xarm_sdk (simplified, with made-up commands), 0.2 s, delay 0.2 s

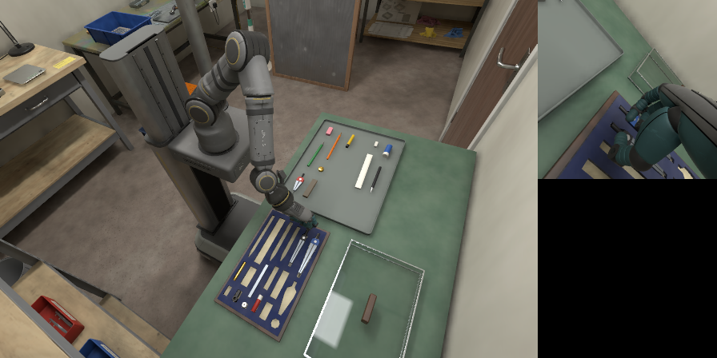R 451 -132 43, 0 0 -100, 100 0 0, 10, tips 15 24 90, 15 55 91, 6 37 63. Base. Camera 628 -493 799, -37 49 -79, 87 49 -11
arm.set_servo_cartesian([450.9, -132.1, 43.4, -179.9, -0.1, 90.1])
arm.set_gripper_position(103)
arm.move_thumb(14.5, 23.6, 90.3)
arm.move_index(14.9, 55.1, 91.4)
arm.move_middle(5.6, 36.9, 62.5)
base.move(0.0, 0.0, 0.0)

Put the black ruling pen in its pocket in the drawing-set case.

arm.set_servo_cartesian([496.8, -22.2, 44.0, -179.9, -0.1, 90.6])
arm.set_gripper_position(101)
arm.move_thumb(14.6, 24.2, 90.3)
arm.move_index(14.9, 55.2, 91.4)
arm.move_middle(5.6, 36.9, 62.7)
base.move(0.1, -0.1, 0.0)
